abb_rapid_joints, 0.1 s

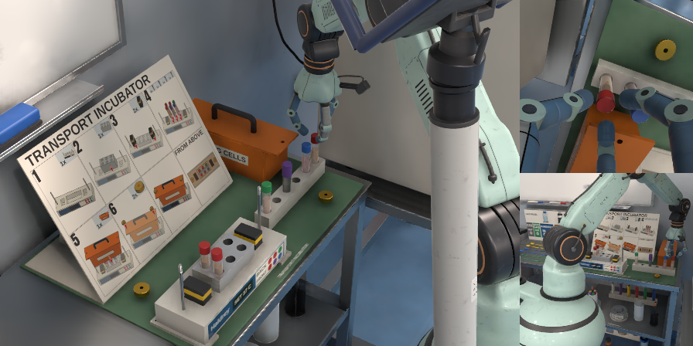R joints 25 36 83 5 53 -118, 501 -245 901, 0 0 -100, -1 100 0, 29, tips 0 -23 146, 20 11 146, -20 11 147. Torso joints 243. Base. Camera -389 910 1884, 54 -59 -60, -74 -67 0
MoveAbsJ [25.3,35.7,82.7,4.8,53.1,-118.3], vmax, fine, tool0;
g_MoveTo 29.4;
Set_thumb [0.0,-22.7,146.5];
Set_index [19.7,11.2,146.1];
Set_middle [-19.8,11.2,146.6];
Set_torso [243.4];
Set_base [0.0,0.0,0.0];

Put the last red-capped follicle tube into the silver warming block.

MoveAbsJ [25.3,36.7,83.3,4.9,51.5,-118.4], vmax, fine, tool0;
g_MoveTo 29.8;
Set_thumb [0.0,-22.8,146.5];
Set_index [19.9,11.2,146.1];
Set_middle [-20.4,11.1,146.6];
Set_base [-0.1,0.0,0.0];
